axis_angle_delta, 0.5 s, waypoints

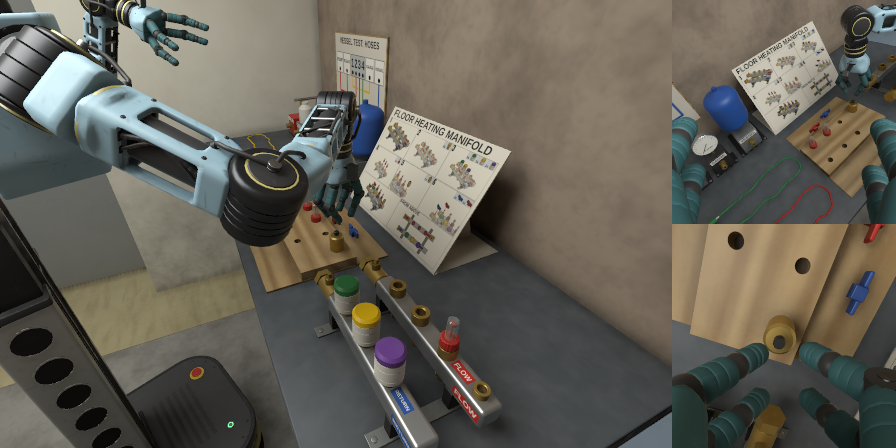R 465 -290 129, -1 0 -100, 100 -1 -1, 20, tips 18 -18 131, 19 18 131, -19 18 131, -19 -18 131. L 398 155 449, 54 -72 -44, -84 -49 -24, 112, tips 19 66 131, 19 -66 131, -19 -66 131, -19 66 131. Base. Camera 24 -773 514, 56 63 -54, 73 -68 -4

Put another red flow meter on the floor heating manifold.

right position: 3.8 12.2 -2.0; rotation: 0.00 -0.01 1.00 54.3; gripper: 2.1; thumb: 0.0 -0.1 0.0; index: 0.0 0.0 0.0; ring: 0.0 -0.1 0.0
left position: 0.0 0.0 0.0; rotation: -0.65 -0.55 -0.53 0.1
base: 0.0 0.0 0.0
